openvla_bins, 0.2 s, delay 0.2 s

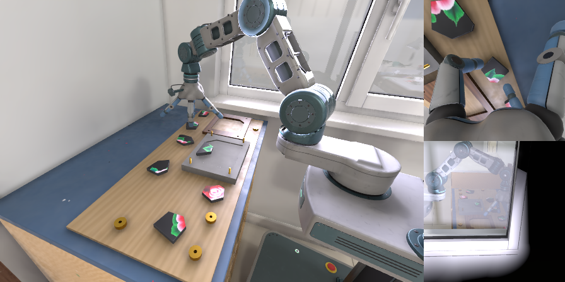R -86 -96 828, -4 86 51, -2 -52 86, 66, tips 0 -42 157, 124 0 138, 0 43 157, -124 0 138. Base. Camera 393, 4 -86 -51

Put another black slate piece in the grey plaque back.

128 131 130 128 128 128 105 128 128 128 128 128 128 128 128 128 128 128 128 128 128 128
